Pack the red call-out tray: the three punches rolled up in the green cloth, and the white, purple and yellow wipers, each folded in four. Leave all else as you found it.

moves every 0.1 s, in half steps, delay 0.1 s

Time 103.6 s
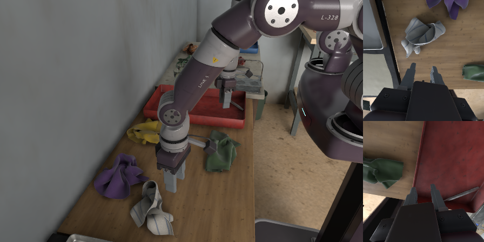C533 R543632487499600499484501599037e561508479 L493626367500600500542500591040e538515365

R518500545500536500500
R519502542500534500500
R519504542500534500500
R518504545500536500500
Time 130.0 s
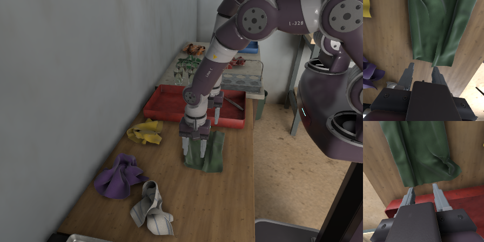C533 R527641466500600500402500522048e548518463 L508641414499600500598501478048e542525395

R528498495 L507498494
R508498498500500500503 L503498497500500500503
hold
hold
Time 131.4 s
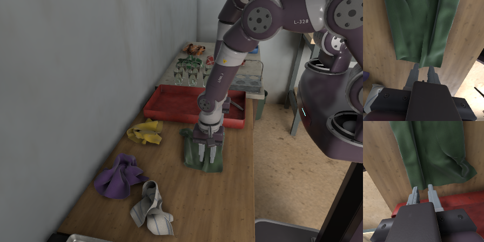C533 R532646463500600500402500521026e547521461 L519646412500600500598500478026e545526396

R499522498 L510522499
R501516498 L504516501
hold
R502500499
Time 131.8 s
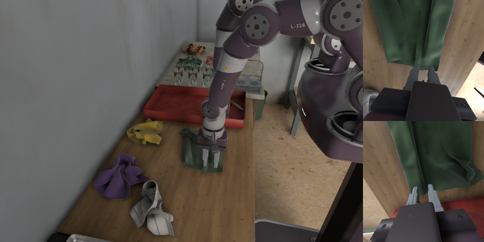C533 R532651462501600500402501521026e545526461 L522651412501600500597499478026e544529397

hold
hold
R502500499
R502502499 L500502500
R502504499 L500506500
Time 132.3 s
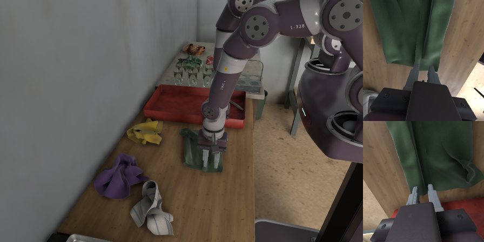C533 R531652462500600500402500521026e545526461 L522652412501600500597499478026e544529397

R502506499 L501508498
R502506499501502502500 L501508498
R501506498 L502508499499498502500
R501506498 L500508500
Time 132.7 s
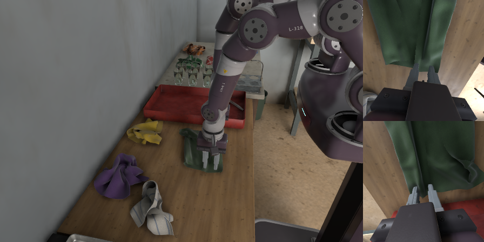C533 R532653462500600500402500522026e545527461 L522653412501600500597499478026e544531397

R502506499 L502508499
R500504500 L502506499
R500502500
hold
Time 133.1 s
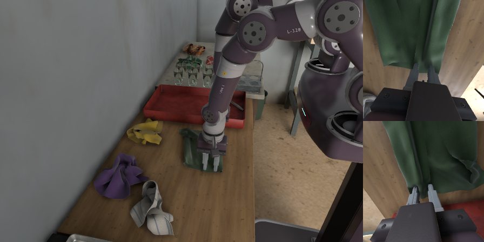C533 R532655462500600500402500522026e544529461 L522655412500600499598500478026e544533398

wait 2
R502500499
hold
R502502499
hold
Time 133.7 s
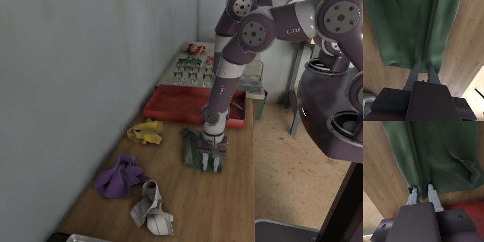C533 R531655462500600500402500522026e544529461 L522655412500600499598500478026e544533398

R502502499
hold
hold
L500500500
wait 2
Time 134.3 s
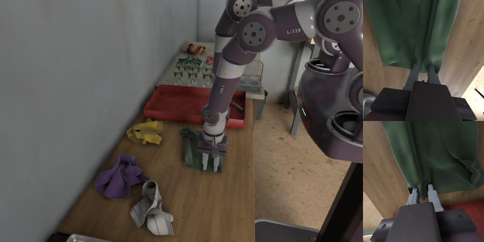C533 R531656462499600500402499522026e544529461 L522656412500600499598500478026e544533398

R502500499500500500495
R504502499
R505502497500500500495
R505500497
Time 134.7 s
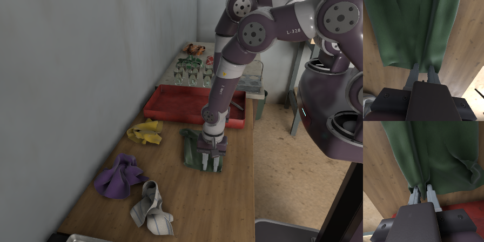C533 R532656462499600500402499522018e544529461 L522656412500600499598500478026e544533398

R506500498500500500493
R508500498
R508502498500500500492
R508502498500500500492
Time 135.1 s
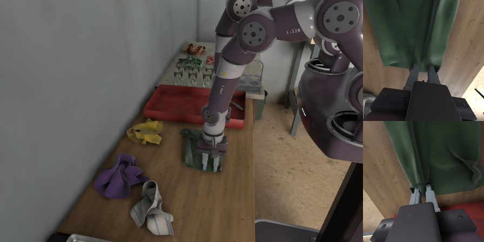C533 R533656462499600500402499522015e544529461 L522656412500600499598500478026e544533398

R510500497499500498492
R508500498499500498492
R506502498500500500492
hold
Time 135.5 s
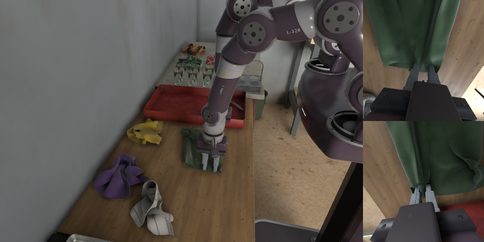C533 R533656462500600500402500522015e544529461 L522656412500600499598500478026e544533398

hold
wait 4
L502500499
hold
L502502499
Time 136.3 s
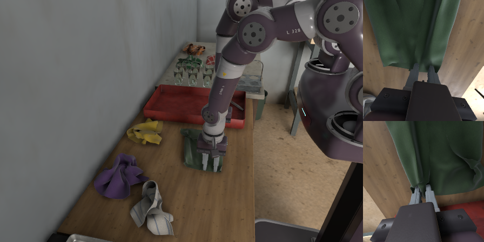C533 R533656462499600500403499522015e544529461 L522656412500600499598500478026e544533398

hold
L502502499
hold
hold
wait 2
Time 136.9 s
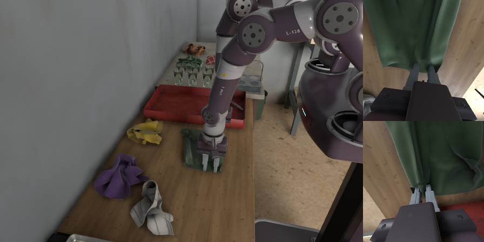C533 R534656461499600500403499522015e544529461 L522656412500600499598500478026e544534398

hold
hold
hold
hold
L500502500
hold
hold
L502500499
hold
hold
hold
hold
L502502499
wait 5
L502500499500500500495
L504500499
L506502498500500500493
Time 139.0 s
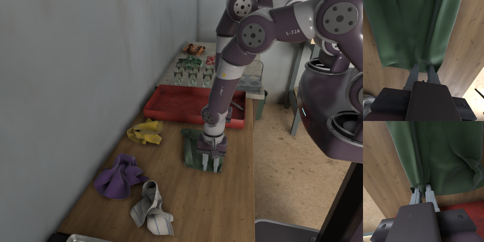C533 R534656461499600500402499522015e544529461 L522656412500600499598500478023e543534398

hold
L505500497500500500495
L507500496
L508502498501500502496
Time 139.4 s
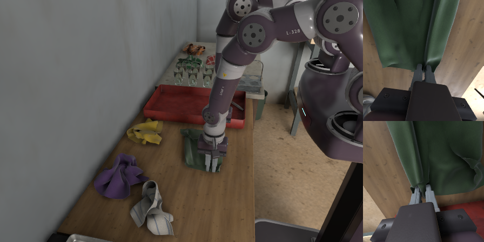C533 R534656461499600500402499522015e544529461 L523656412500600499598500478011e544533398

L508502498
L508502498500500500495
hold
hold
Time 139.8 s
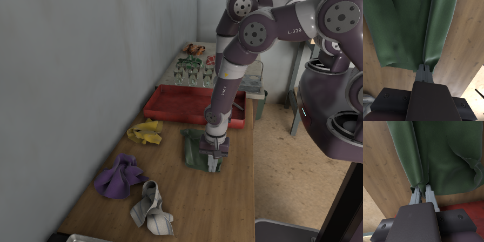C533 R534656461499600500402499522015e544529461 L524656411499600500598501478002e544533398

hold
L504500499
hold
hold
L501502498
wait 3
